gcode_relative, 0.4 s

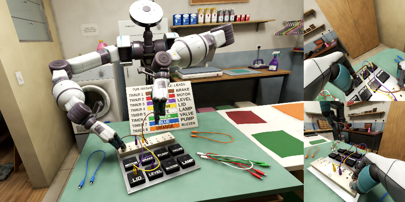R 738 -230 56, -23 46 -86, 88 48 2, 0, tips 24 44 153, 26 71 156, 8 56 79. L 798 -51 215, 1 -12 -99, -100 1 -1, 0, tips 22 -46 153, 24 -73 155, 9 -55 78. Base. Camera 1442 -127 536, -93 8 -35, 11 99 -7

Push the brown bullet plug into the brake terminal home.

T1 G91 G1 X1.7 Y-2.2 Z9.5 A0.0 B0.0 C0.0 S6.8
T1 M100 (thumb) -0.8 -5.9 0.5
T1 M100 (index) -0.7 7.4 -0.3
T1 M100 (middle) 0.0 -0.5 2.5
T2 G91 G1 X10.8 Y-51.7 Z-56.7 A-0.1 B0.2 C-0.5 S0.1
